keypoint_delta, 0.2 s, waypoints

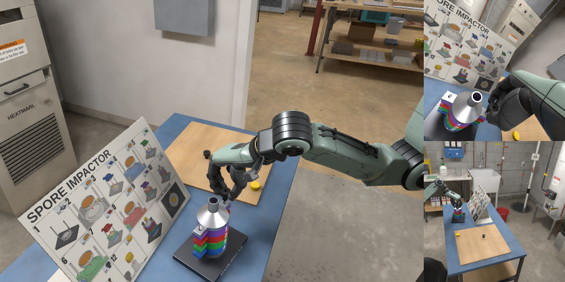R 51 540 565, -3 100 2, -71 -3 70, 17, tips 19 39 148, 31 74 149, 8 75 149, -14 52 67. Base. Camera 1520, 2 57 82, 100 -3 0

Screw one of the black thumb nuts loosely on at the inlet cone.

R500497501491500510512501490t501522493i498489497m499489496r500500500 B500500500
